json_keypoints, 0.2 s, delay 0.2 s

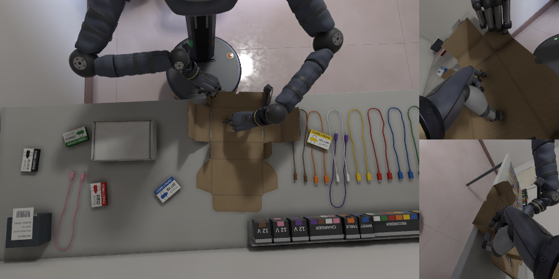R 387 -6 843, 37 -4 -93, 10 99 0, 6, tips 17 31 106, 18 61 107, 6 43 73, -10 40 65, -21 39 59. L 513 114 812, 0 1 -100, 10 100 2, 71, tips 15 10 123, 16 -108 123, 7 -43 74, -10 -40 66, -21 -39 59. Base. Camera 712 -42 1778, -14 2 -99, 9 100 1
{"right": {"points": [343.2, -1.8, 954.7, 386.0, -19.2, 843.2, 388.7, 6.7, 843.2], "thumb": [17.3, 31.4, 105.7], "index": [18.1, 61.5, 106.7], "middle": [6.1, 43.3, 73.0], "ring": [-9.9, 40.0, 65.2], "little": [-21.3, 39.2, 58.7]}, "left": {"points": [512.0, 111.8, 932.5, 517.0, 158.8, 813.2, 508.3, 68.4, 811.8], "thumb": [15.4, 10.4, 122.7], "index": [15.5, -107.6, 122.9], "middle": [6.6, -43.3, 74.5], "ring": [-9.8, -40.1, 66.0], "little": [-21.4, -39.2, 59.4]}, "base": [0.0, 0.0, 0.000]}

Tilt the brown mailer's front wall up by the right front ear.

{"right": {"points": [344.7, -1.7, 954.4, 387.7, -16.1, 842.8, 389.8, 3.8, 842.8], "thumb": [17.3, 35.4, 106.7], "index": [19.1, 54.5, 108.1], "middle": [6.2, 43.4, 74.7], "ring": [-9.9, 40.1, 66.2], "little": [-21.0, 39.2, 59.7]}, "left": {"points": [512.1, 112.0, 923.4, 516.3, 157.9, 804.2, 507.7, 70.5, 802.6], "thumb": [15.4, 7.7, 123.5], "index": [15.7, -110.2, 121.0], "ring": [-10.0, -40.0, 65.6], "little": [-20.7, -38.6, 58.8]}}
